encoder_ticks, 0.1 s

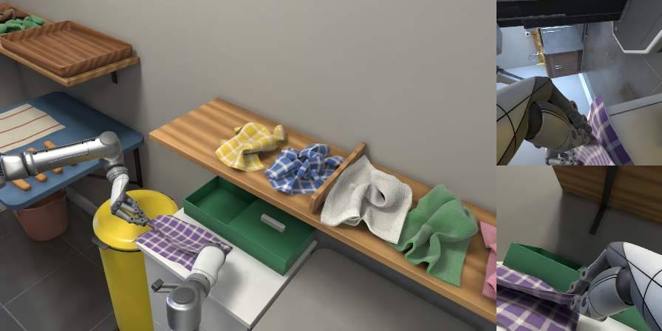R joints 18 27 -47 84 -60 -18 109, 660 -57 780, 56 40 -73, 75 14 65, 0, tips 18 45 135, 27 53 135, 8 50 135, -11 47 60. L joints 32 38 -26 75 111 -88 -156, 606 184 780, 36 -77 -53, 90 43 0, 0, tips 18 -45 135, 25 -56 136, 7 -51 135, -11 -46 60. Torso joints 724. Base. Camera 162 -571 1637, 62 51 -60, 67 -74 7
2254,2356,1514,3008,1370,1839,3286,0,18,45,135,27,53,135,8,50,135,-11,47,60,2415,2476,1755,2900,3315,1042,270,0,18,-45,135,25,-56,136,7,-51,135,-11,-46,60,724,0,0,2048

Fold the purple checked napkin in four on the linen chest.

2234,2355,1521,3017,1345,1841,3291,0,21,68,125,22,42,130,5,40,130,-11,47,60,2400,2479,1751,2921,3315,1042,269,0,21,-69,125,22,-44,131,5,-41,130,-11,-46,60,725,0,0,2048
